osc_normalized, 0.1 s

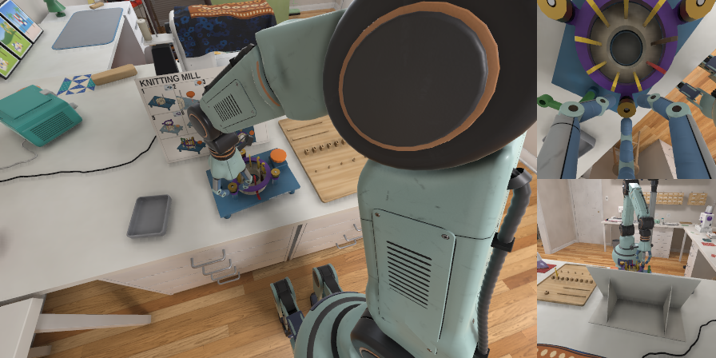R 389 196 124, 0 0 -100, -100 -10 0, 36, tips 0 -26 147, 22 13 147, -22 13 147. Camera 50 189 642, 53 -16 -83, -30 -96 0

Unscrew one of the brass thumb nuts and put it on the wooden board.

[0.000, 0.000, 0.000, 0.000, 0.000, 0.000, 0.54, 0.000, 0.019, 0.000, -0.020, -0.014, 0.000, 0.016, -0.009, 0.000]
